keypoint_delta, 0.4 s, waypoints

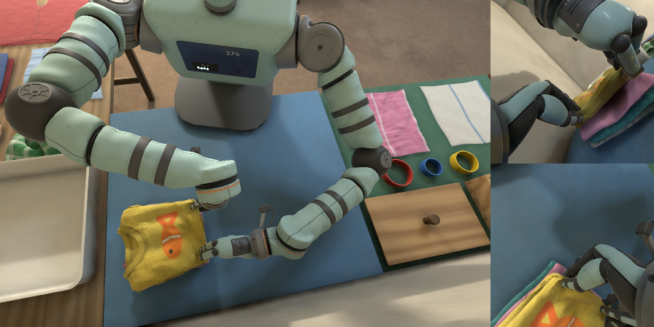R -80 600 135, -68 72 -12, 72 69 8, 1, tips 10 27 105, 17 39 104, 5 43 106. L -58 600 30, -68 72 -12, 70 69 18, 0, tips 12 -31 105, 17 -44 106, 3 -42 105. Base. Camera 681, 5 92 38, 100 -6 0

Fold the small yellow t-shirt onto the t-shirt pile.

R506504502503503501497497500t506528489i499487494m499490495 L504505503t503476490i499516493m501507496 B500500500
